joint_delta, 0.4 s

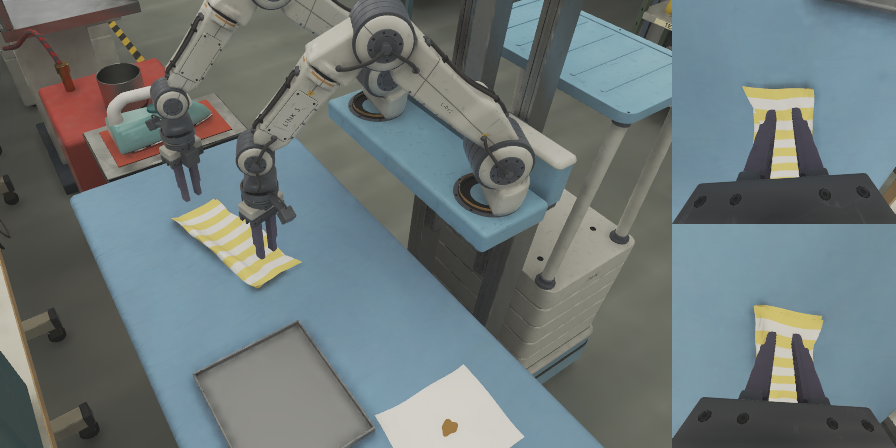R joints 10 40 99 0 40 -114, 730 -261 916, 0 0 -100, -97 -25 0, 20. L joints -27 38 105 0 37 -48, 668 -16 916, 1 0 -100, 97 24 1, 20. Torso joints 731. Camera 969 711 1745, -39 -60 -70, -84 54 0

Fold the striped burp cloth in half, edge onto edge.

R509463575500465491500 L474473554502475525500
